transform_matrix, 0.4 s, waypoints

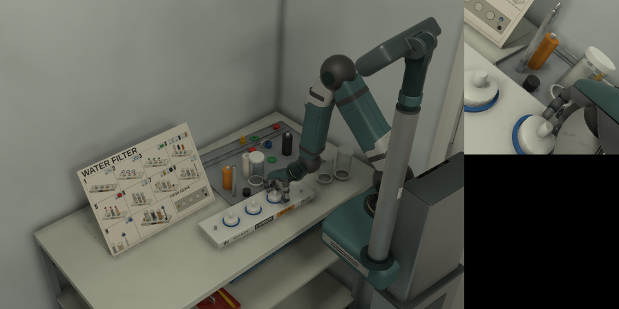R 452 99 38, -2 12 -99, 100 3 -1, 39, tips 15 9 116, 15 83 117, 6 43 70. Base. Camera -696 1084 1378, 65 -46 -61, -58 -81 -1
matrix: -0.032 0.999 -0.018 0.452 0.992 0.034 0.118 0.099 0.119 -0.014 -0.993 0.038; gripper: 0.039; thumb: 0.015 0.009 0.116; index: 0.015 0.083 0.117; middle: 0.006 0.043 0.070
base: 0.000 0.000 0.000

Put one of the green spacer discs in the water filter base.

matrix: -0.032 0.999 -0.023 0.462 0.992 0.034 0.118 0.068 0.118 -0.019 -0.993 0.068; gripper: 0.033; thumb: 0.016 0.014 0.109; index: 0.015 0.081 0.110; middle: 0.006 0.043 0.074
